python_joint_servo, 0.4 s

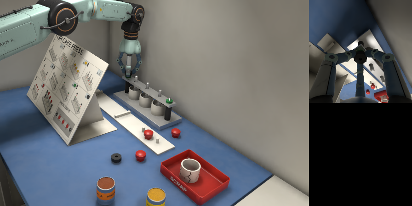R joints -12 62 31 -1 81 79, 673 140 120, -2 0 -100, 38 -93 -1, 27, tips 0 -21 146, 18 11 146, -19 10 146. Torso joints 295. Base. Camera -19 -799 595, 60 65 -47, 76 -64 9
arm.servo_j([-0.203, 1.089, 0.536, -0.021, 1.419, 1.387])
arm.gripper.move(0.027)
arm.move_thumb(0.000, -0.021, 0.146)
arm.move_index(0.018, 0.011, 0.146)
arm.move_middle(-0.019, 0.010, 0.146)
torso.move(0.295)
base.move(0.000, 0.000, 0.000)

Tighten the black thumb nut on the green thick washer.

arm.servo_j([-0.202, 1.084, 0.542, -0.018, 1.414, 1.006])
arm.gripper.move(0.044)
arm.move_thumb(0.000, -0.031, 0.146)
arm.move_index(0.026, 0.015, 0.146)
arm.move_middle(-0.028, 0.015, 0.147)
